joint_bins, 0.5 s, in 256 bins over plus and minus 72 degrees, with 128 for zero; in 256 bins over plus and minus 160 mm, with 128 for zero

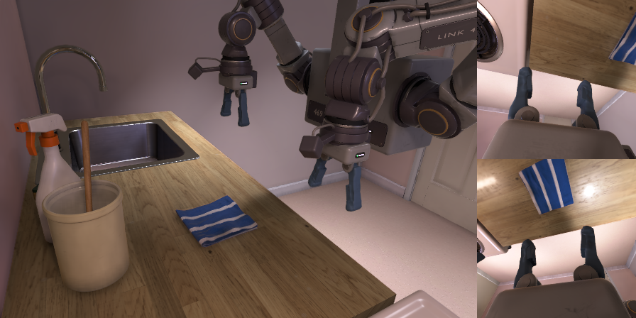R joints 142 4 63 90 68 -51 -7, 365 -45 255, 0 0 -100, 0 -100 0, 72. L joints 152 39 42 123 64 -36 -18, 325 232 197, 0 0 -100, 0 -100 0, 72. Torso joints 624. Base. Camera 679 550 440, -44 -80 -39, -88 47 3

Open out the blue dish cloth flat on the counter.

127 127 127 130 124 130 120 201 126 127 127 128 126 130 121 209 128 128 128 128
